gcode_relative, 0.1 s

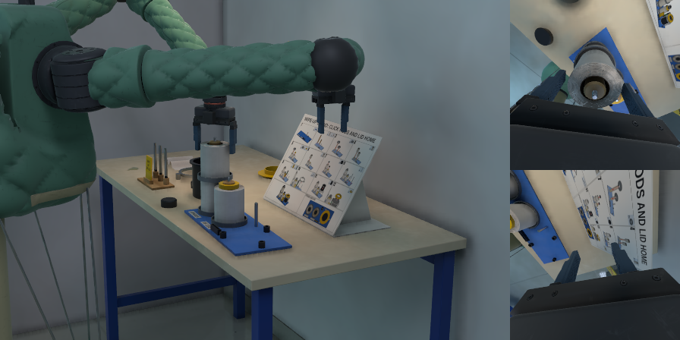R 802 -300 282, 0 0 -100, 95 -32 0, 58. L 603 -19 205, 0 0 -100, 44 -90 0, 102. Base. Camera -720 -1828 697, 61 75 -24, 78 -63 0

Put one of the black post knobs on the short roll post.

T2 G91 G1 X3.8 Y7.7 Z14.5 A0.0 B0.0 C0.8 S100.3
